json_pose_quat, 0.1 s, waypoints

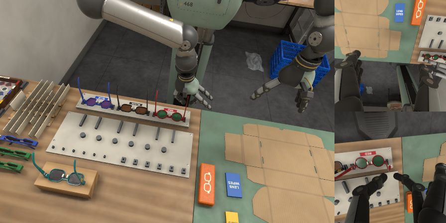R 404 10 152, -9 16 -98, 4 99 15, 13, tips 0 -16 144, 23 98 133, 0 15 146, -23 96 135. L 486 291 327, 0 0 -100, 0 -100 0, 126, tips 0 76 145, 23 -74 147, 0 -74 147, -23 -74 147. Base. Camera 991 -34 815, -61 -4 -79, -16 98 8
{"right": {"position": [0.404, 0.010, 0.152], "rotation": [0.044, -0.015, -0.996, -0.078], "gripper": 0.013, "thumb": [0.000, -0.016, 0.144], "index": [0.023, 0.098, 0.133], "middle": [0.000, 0.015, 0.146], "ring": [-0.023, 0.096, 0.135]}, "left": {"position": [0.486, 0.291, 0.327], "rotation": [0.000, 1.000, 0.000, -0.001], "gripper": 0.126, "thumb": [0.000, 0.076, 0.145], "index": [0.023, -0.074, 0.147], "middle": [0.000, -0.074, 0.147], "ring": [-0.023, -0.074, 0.147]}, "base": [0.000, 0.000, 0.000]}

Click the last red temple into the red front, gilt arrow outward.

{"right": {"position": [0.475, 0.011, 0.202], "rotation": [0.042, -0.014, -0.995, -0.085], "gripper": 0.040, "thumb": [0.000, -0.030, 0.145], "index": [0.023, 0.102, 0.130], "middle": [0.000, 0.028, 0.146], "ring": [-0.023, 0.102, 0.129]}}
